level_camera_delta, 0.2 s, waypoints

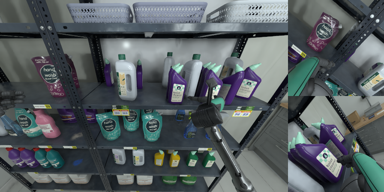R 290 224 414, 1 26 97, 100 0 -1, 96, tips 16 -18 120, 21 109 123, 4 111 123, -12 112 119, -28 109 99. L -389 146 241, 80 26 54, 56 0 -83, 96, tips 15 17 120, 21 -109 123, 4 -112 123, -13 -112 119, -28 -109 99. Base. Camera 299, 0 46 89, 100 0 0

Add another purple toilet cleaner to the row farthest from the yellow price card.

R502500499500500500500t500500500i500504497m500500500r500500500l499501500 L502499499500500500499t500501500i500499498r500501500l500500500 B499458500
